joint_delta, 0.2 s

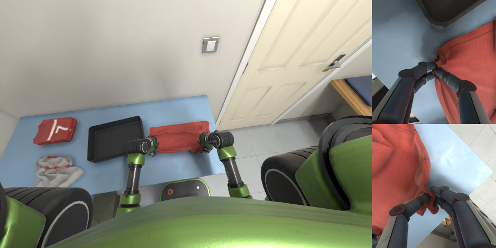R joints -5 -26 128 -157 71 -36, 332 -157 908, -6 -1 -100, -76 -64 5, 0, tips 0 -12 144, 12 1 145, -12 1 146. L joints -8 -21 116 16 -63 157, 370 150 862, -8 0 -100, 87 -49 -7, 0, tips 0 10 145, 12 -3 147, -12 -4 146. Torso joints 716. Base. Head -8 62. Camera 95 -9 1703, 46 -7 -88, -14 -99 0

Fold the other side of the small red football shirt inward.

R505561484495562521500t500526485i500481488m500477486 L509531489510449494500t500471482i500525485m500523487 B500500500
